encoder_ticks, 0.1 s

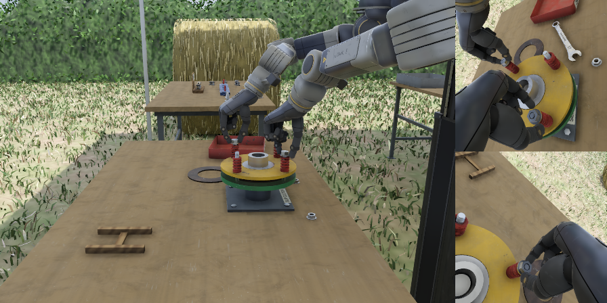R joints 31 76 -96 103 40 -73 72, 503 -59 154, 0 0 -100, 99 12 0, 5, tips 13 32 124, 16 60 124, 7 44 67, -10 42 59, -21 40 54. L joints 49 87 -109 120 61 -41 28, 381 61 153, -1 0 -100, -58 81 0, 14, tips 15 -26 124, 15 -68 125, 6 -43 73, -10 -40 66, -22 -39 59. Torso joints 641. Base. Camera 552 992 424, -3 -96 -28, -100 3 -1
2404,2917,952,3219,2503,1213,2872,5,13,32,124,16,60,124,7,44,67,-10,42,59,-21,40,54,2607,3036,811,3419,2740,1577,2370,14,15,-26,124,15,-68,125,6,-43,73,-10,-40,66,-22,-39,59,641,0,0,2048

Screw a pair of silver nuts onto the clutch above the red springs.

2300,2893,985,3171,2468,1025,3080,0,20,45,120,17,51,121,7,45,66,-10,42,57,-22,41,53,2585,2927,850,3469,2524,1355,2663,14,15,-26,124,15,-67,125,6,-43,74,-10,-40,66,-21,-39,59,641,0,0,2048
